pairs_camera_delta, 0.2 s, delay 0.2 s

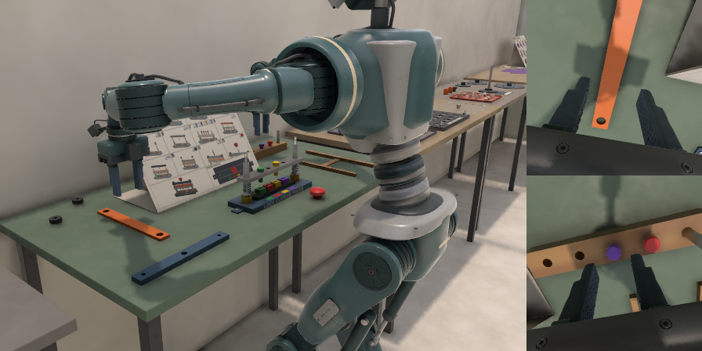R -6 -157 1700, 1 94 33, 64 -26 73, 35. L -323 29 1152, 1 95 32, 64 -25 73, 50. Base. Camera 502, 0 -94 -33

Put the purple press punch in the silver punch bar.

R: position x=+0 y=+20 z=+6 rotation rx=+0.1 ry=-0.1 rz=+0.0 | L: position x=+0 y=+0 z=+0 | base forward=+0 left=+0 turn_left=+0.0
